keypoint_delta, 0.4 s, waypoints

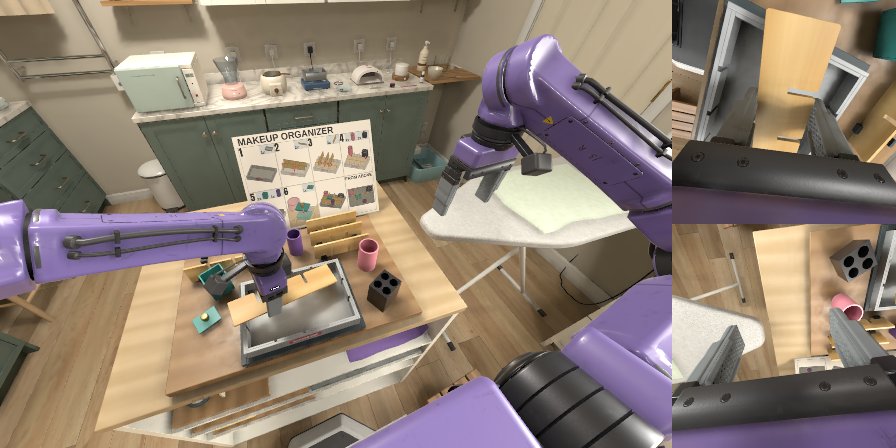R 244 304 362, 0 100 0, -93 0 -37, 94. L -144 487 254, -12 99 -5, -51 -2 86, 54. Base. Camera 586, 0 71 70, 100 0 0

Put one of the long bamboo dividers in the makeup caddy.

R495499499495501498504501502 L490432500543504508508501513 B500500500
